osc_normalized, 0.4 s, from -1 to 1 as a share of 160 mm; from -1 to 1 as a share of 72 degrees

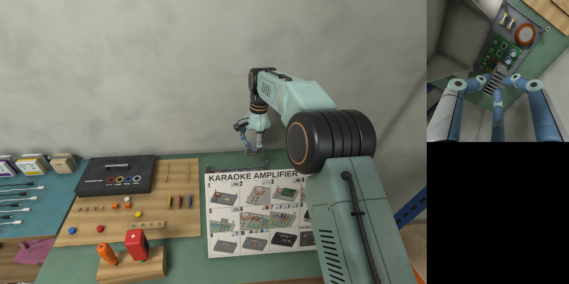R 630 48 242, -8 -1 -100, 99 8 -8, 21, tips 0 -22 146, 15 9 145, -15 9 145. Base. Camera 55 209 762, 75 -1 -66, -2 -100 0

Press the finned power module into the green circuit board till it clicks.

[0.283, -0.187, -0.591, 0.003, 0.007, -0.007, 0.91, 0.000, 0.000, 0.000, 0.000, 0.000, 0.000, 0.000, 0.000, 0.000, 0.000, 0.000, 0.000]
